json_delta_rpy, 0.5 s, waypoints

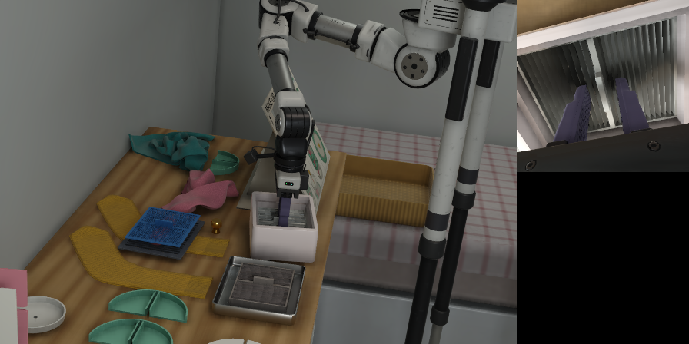R 427 289 60, 1 0 -100, 44 -90 0, 28. Base. Camera -194 1901 870, 36 -85 -38, -90 -42 8

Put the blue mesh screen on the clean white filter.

{"arm": {"position": {"x": 0.0, "y": 0.0, "z": 50.0}, "rotation": {"roll": 0.3, "pitch": 0.2, "yaw": -0.3}}, "base": {"forward": 0.1, "left": -0.2, "turn_left": 0.0}}
